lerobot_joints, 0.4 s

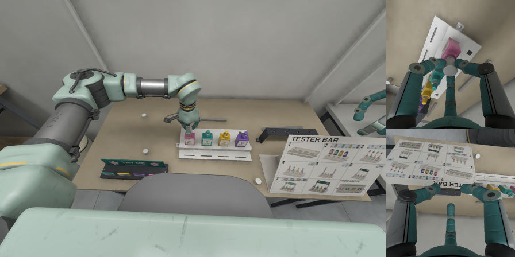R joints 115 83 -88 115 -136 149 88, 334 -460 1219, -1 0 -100, 42 91 -1, 44, tips 0 -30 147, 26 15 146, -26 16 147. L joints 83 19 -96 99 -130 100 110, 468 36 987, 0 0 -100, 50 86 0, 20, tips 0 17 146, 15 -9 146, -17 -10 146. Torso joints 486. Base. Head 2 54. Camera 99 1 1511, 58 3 -81, 4 -100 0
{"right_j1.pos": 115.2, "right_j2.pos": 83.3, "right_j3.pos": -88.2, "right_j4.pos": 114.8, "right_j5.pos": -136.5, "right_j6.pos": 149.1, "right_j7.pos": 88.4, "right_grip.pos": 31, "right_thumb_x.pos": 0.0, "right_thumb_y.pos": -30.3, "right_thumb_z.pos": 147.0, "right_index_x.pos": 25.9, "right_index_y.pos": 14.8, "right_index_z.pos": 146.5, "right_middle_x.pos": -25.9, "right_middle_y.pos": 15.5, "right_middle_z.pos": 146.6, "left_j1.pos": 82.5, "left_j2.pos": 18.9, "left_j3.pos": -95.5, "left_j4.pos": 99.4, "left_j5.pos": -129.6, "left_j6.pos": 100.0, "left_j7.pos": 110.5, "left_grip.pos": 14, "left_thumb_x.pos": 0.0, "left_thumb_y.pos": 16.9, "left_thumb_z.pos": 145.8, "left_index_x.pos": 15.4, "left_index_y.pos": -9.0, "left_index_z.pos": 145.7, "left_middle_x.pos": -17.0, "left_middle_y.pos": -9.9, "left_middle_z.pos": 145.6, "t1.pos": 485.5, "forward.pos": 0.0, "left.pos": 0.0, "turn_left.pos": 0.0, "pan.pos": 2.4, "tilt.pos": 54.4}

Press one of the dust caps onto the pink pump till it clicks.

{"right_j1.pos": 115.2, "right_j2.pos": 83.3, "right_j3.pos": -88.2, "right_j4.pos": 114.7, "right_j5.pos": -136.5, "right_j6.pos": 149.0, "right_j7.pos": 88.4, "right_grip.pos": 31, "right_thumb_x.pos": 0.0, "right_thumb_y.pos": -30.3, "right_thumb_z.pos": 147.0, "right_index_x.pos": 26.0, "right_index_y.pos": 15.0, "right_index_z.pos": 146.4, "right_middle_x.pos": -25.9, "right_middle_y.pos": 15.4, "right_middle_z.pos": 146.6, "left_j1.pos": 80.4, "left_j2.pos": 18.7, "left_j3.pos": -96.3, "left_j4.pos": 98.2, "left_j5.pos": -130.9, "left_j6.pos": 98.3, "left_j7.pos": 110.6, "left_grip.pos": 4, "left_thumb_x.pos": 0.0, "left_thumb_y.pos": 2.2, "left_thumb_z.pos": 138.5, "left_index_x.pos": -2.7, "left_index_y.pos": 1.4, "left_index_z.pos": 135.0, "left_middle_x.pos": 0.6, "left_middle_y.pos": 0.3, "left_middle_z.pos": 135.5, "t1.pos": 485.5, "forward.pos": 0.0, "left.pos": 0.1, "turn_left.pos": 0.0, "pan.pos": 2.3, "tilt.pos": 54.3}
